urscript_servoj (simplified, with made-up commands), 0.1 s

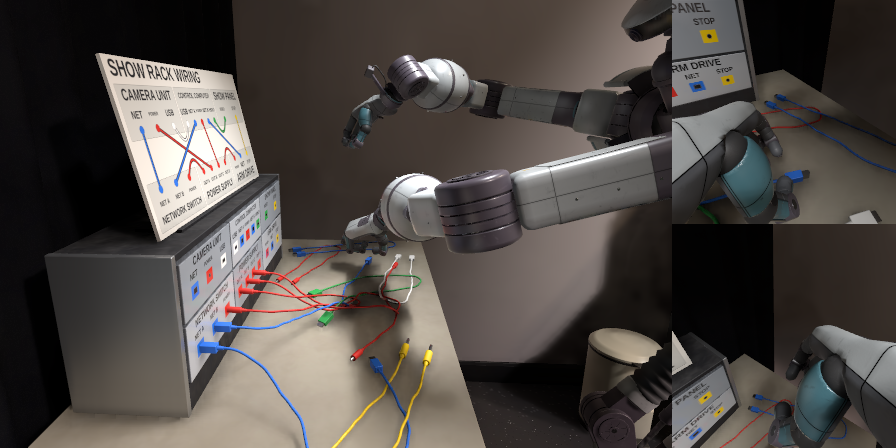R joints 129 62 -89 115 53 -96 128, 775 -349 1141, 45 16 -88, 35 -94 0, 21, tips 24 29 134, 25 87 135, 9 54 92. L joints 105 9 -98 88 41 -47 96, 721 -323 837, -11 -47 -88, -97 23 0, 18, tips 24 -31 133, 25 -86 135, 9 -55 93. Torso joints 422. Base. Camera 698 960 1275, 8 -96 -26, -100 -8 -1
right: servoj([2.2435, 1.0764, -1.5535, 2.0051, 0.9200, -1.6684, 2.2298])
right: rq_move(210)
right: set_thumb([0.024, 0.029, 0.134])
right: set_index([0.025, 0.087, 0.135])
right: set_middle([0.009, 0.054, 0.092])
left: servoj([1.8297, 0.1524, -1.7039, 1.5429, 0.7162, -0.8117, 1.6679])
left: rq_move(216)
left: set_thumb([0.024, -0.031, 0.133])
left: set_index([0.025, -0.086, 0.135])
left: set_middle([0.009, -0.055, 0.093])
set_torso([0.422])
set_base([0.000, 0.000, 0.0000])

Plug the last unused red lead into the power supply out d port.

right: rq_move(196)
right: set_thumb([0.024, 0.023, 0.135])
right: set_index([0.024, 0.093, 0.137])
right: set_middle([0.009, 0.054, 0.093])
left: servoj([1.8321, 0.1530, -1.7018, 1.5450, 0.7198, -0.8143, 1.6660])
left: rq_move(209)
left: set_thumb([0.024, -0.029, 0.133])
left: set_index([0.025, -0.087, 0.135])
left: set_middle([0.009, -0.054, 0.093])
